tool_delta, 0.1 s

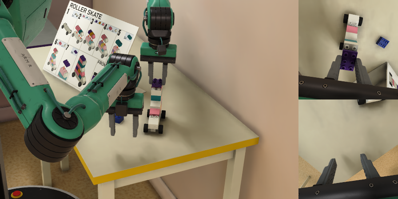R -55 727 1177, 1 100 1, 99 -1 -11, 54. L 44 653 1377, 0 100 1, -99 0 11, 30. Base. Camera 799, 1 47 89, 100 -3 0

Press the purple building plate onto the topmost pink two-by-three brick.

R500500500500500500500 L500500503500500500470 B500500500
